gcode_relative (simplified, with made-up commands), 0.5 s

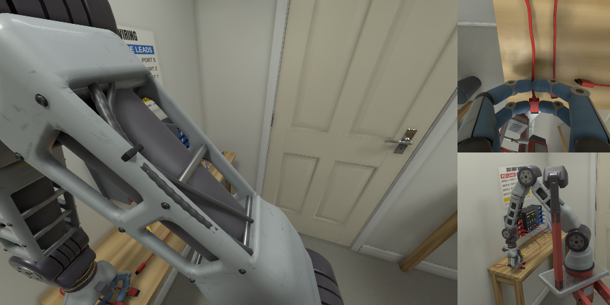R 598 260 853, -6 -4 -100, 55 -83 0, 0, tips 19 -8 130, 18 5 131, -18 15 129, -18 -13 130. Base. Camera 277 132 1414, 65 -56 -51, -65 -76 0

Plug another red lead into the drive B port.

G91 G1 X13.9 Y0.7 Z81.8 A-0.4 B1.0 C11.5 S0.0
